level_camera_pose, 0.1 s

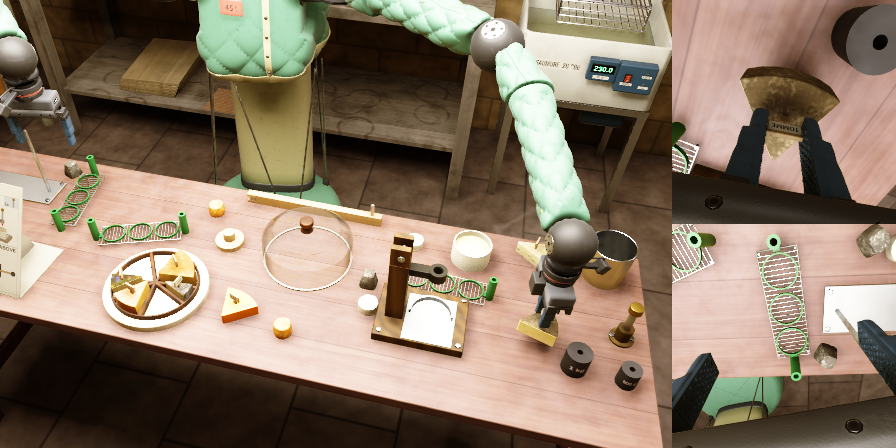R -672 867 1186, 0 100 0, -100 0 6, 110. L 424 1000 779, 0 100 0, -6 0 -100, 26. Base. Camera 1093, 0 69 72, 100 -1 0
R332717547500600500400500506110 L606750445500600500494500400026 B500500500

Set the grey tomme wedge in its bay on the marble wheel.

L604737444500600500494500400024
